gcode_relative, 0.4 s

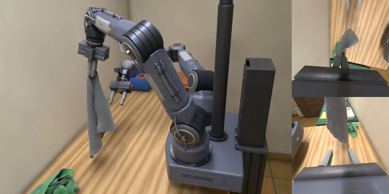R 480 -119 237, -1 82 -57, 100 1 0, 50. L 474 92 472, 26 0 -97, -97 -1 -26, 3. Base. Camera -46 979 809, 29 -86 -41, -95 -29 -5

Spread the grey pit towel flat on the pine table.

T2 G91 G1 X0.0 Y0.0 Z0.0 A0.0 B0.0 C0.0 S0.3
